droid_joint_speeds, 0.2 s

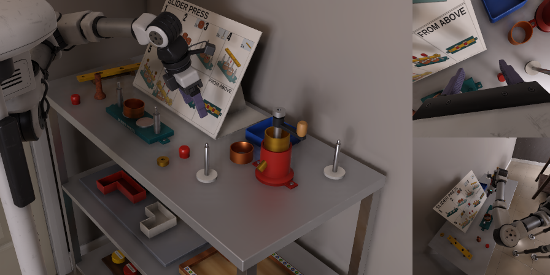R joints -44 97 72 128 90 89 -60, 639 -163 106, 29 -15 -95, -44 -90 1, 78. Torso joints 596. Base. Camera -301 -924 745, 68 52 -52, 61 -79 -1

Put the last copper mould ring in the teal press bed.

[0.54, 0.00, 0.11, -0.32, 0.04, -0.18, 0.46, 0.29, 0.000, 0.000, 0.000, 0.00]
